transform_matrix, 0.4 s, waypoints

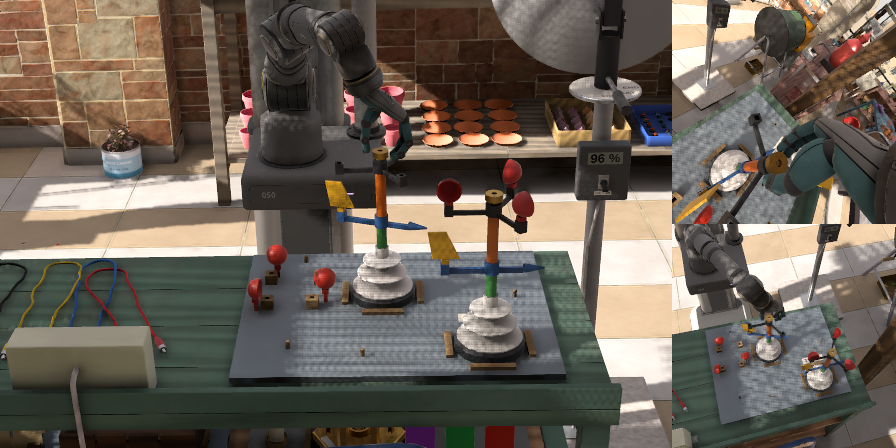R 527 193 1154, 0 -22 -97, -1 97 -22, 34, tips 12 16 105, 18 62 105, 3 62 105. Base. Camera 2282 200 1891, -89 -4 -45, -3 100 -3
matrix: -1.000 -0.009 0.002 0.527 -0.010 0.975 -0.224 0.193 0.000 -0.224 -0.975 1.154; gripper: 0.034; thumb: 0.012 0.016 0.105; index: 0.018 0.062 0.105; middle: 0.003 0.062 0.105
base: 0.000 0.000 0.000

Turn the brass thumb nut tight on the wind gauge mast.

matrix: -1.000 -0.023 0.005 0.527 -0.024 0.974 -0.225 0.193 0.000 -0.225 -0.974 1.154; gripper: 0.031; thumb: 0.012 0.018 0.105; index: 0.018 0.059 0.105; middle: 0.003 0.060 0.105
base: 0.000 0.000 0.001
